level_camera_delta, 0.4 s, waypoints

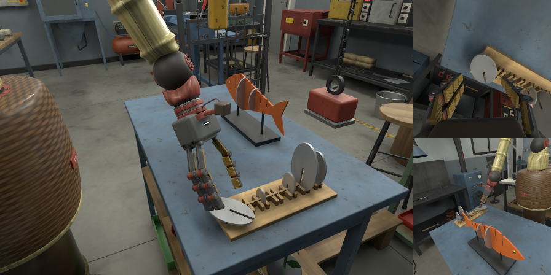R 28 378 428, 37 84 -40, 56 14 82, 87. Base. Camera 459, -2 50 87, 100 3 0

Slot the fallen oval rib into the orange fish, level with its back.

R496514501476494448500 B500500500
